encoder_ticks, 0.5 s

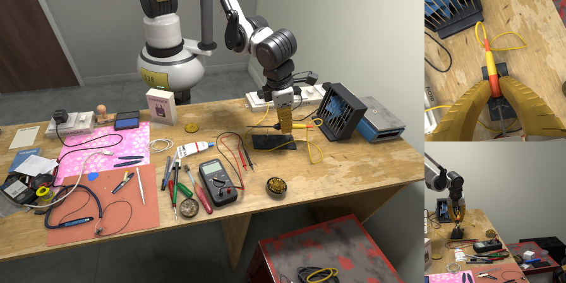R joints -60 47 133 15 79 125, 314 615 73, -12 29 -95, 92 39 0, 16. Torso joints 19. Camera 881 610 548, -63 -28 -72, -40 92 0
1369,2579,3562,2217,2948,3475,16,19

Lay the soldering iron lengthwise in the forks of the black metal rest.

1368,2616,3599,2216,2947,3482,12,19
